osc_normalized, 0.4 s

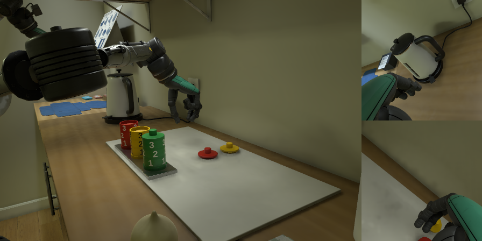R 535 -450 115, -1 0 -100, 88 -47 -1, 29, tips 16 26 124, 23 69 125, 6 70 125, -10 40 65, -21 39 59. L 452 21 272, 0 0 -100, -100 0 0, 96, tips 15 12 123, 21 -106 124, 4 -106 125, -13 -107 122, -28 -104 102. Base. Camera -148 -856 305, 83 51 -24, 51 -86 -4

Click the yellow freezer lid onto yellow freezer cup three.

[0.247, -0.496, -0.145, -0.004, 0.007, 0.002, 0.25, -0.007, -0.077, 0.014, 0.006, 0.039, 0.006, 0.000, 0.036, 0.013, 0.000, -0.001, 0.019, 0.000, 0.000, 0.016, 0.000, 0.000, 0.000, 0.000, 0.000, 0.000, -1.00, 0.000, 0.000, 0.000, 0.000, 0.000, 0.000, 0.000, 0.000, 0.000, 0.000, 0.000, 0.000, 0.000, 0.000, 0.000, 0.000, 0.000, 0.000]
